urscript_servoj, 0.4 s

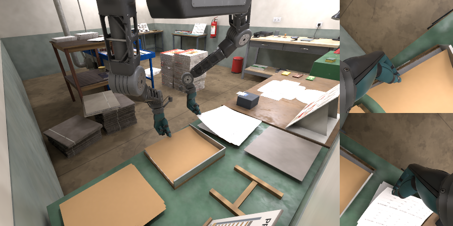R joints 11 40 -71 86 42 -69 52, 161 -214 912, -82 -3 -57, 57 -8 -82, 0, tips 16 39 124, 16 53 126, 6 44 66, -10 42 59. L joints 3 4 -53 61 17 -75 45, 158 28 872, -82 6 -56, -57 -4 82, 0, tips 15 -39 126, 17 -51 126, 7 -44 66, -10 -41 59. Torso joints 723. Base. Camera -438 484 1465, 67 -53 -51, -64 -77 -4
servoj([0.1887, 0.6903, -1.2314, 1.5015, 0.7332, -1.2105, 0.9066]) # right
rq_move(255) # right
set_thumb([0.016, 0.039, 0.124]) # right
set_index([0.016, 0.053, 0.126]) # right
set_middle([0.006, 0.044, 0.066]) # right
set_ring([-0.010, 0.042, 0.059]) # right
servoj([0.0482, 0.0740, -0.9327, 1.0723, 0.3036, -1.3150, 0.7814]) # left
rq_move(255) # left
set_thumb([0.015, -0.039, 0.126]) # left
set_index([0.017, -0.051, 0.126]) # left
set_middle([0.007, -0.044, 0.066]) # left
set_ring([-0.010, -0.041, 0.059]) # left
set_torso([0.723])
set_base([0.000, 0.000, 0.0000])

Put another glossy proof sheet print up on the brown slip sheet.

servoj([0.1896, 0.6845, -1.2317, 1.4913, 0.7331, -1.2074, 0.9031]) # right
set_thumb([0.015, 0.045, 0.122]) # right
set_index([0.017, 0.047, 0.123]) # right
set_ring([-0.010, 0.041, 0.060]) # right
servoj([0.0459, 0.0767, -0.9334, 1.0791, 0.3011, -1.3151, 0.7848]) # left
set_thumb([0.016, -0.050, 0.123]) # left
set_index([0.018, -0.044, 0.123]) # left
set_middle([0.007, -0.044, 0.067]) # left
set_base([0.000, 0.000, 0.0002])
